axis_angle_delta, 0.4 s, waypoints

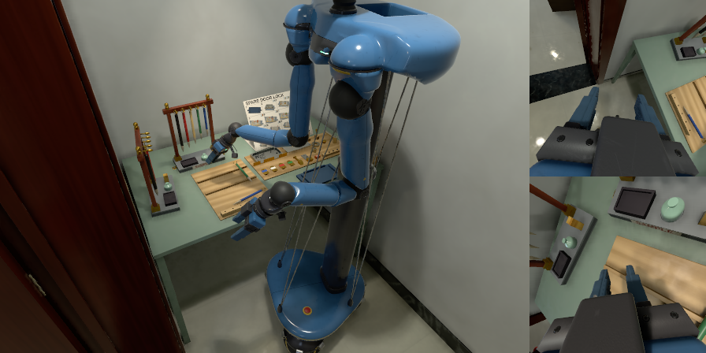R 464 -424 912, 63 -10 -77, -57 -74 -37, 29. L 420 222 1063, 62 -23 -75, -23 -97 11, 62. Base. Camera 490 962 1851, -17 -77 -61, -97 23 -1

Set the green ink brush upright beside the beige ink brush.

right position: -7.9 -1.0 -2.1; rotation: 0.33 0.77 -0.54 25.7
left position: 0.0 0.0 0.0; gripper: 6.1
base: 0.0 0.0 0.0
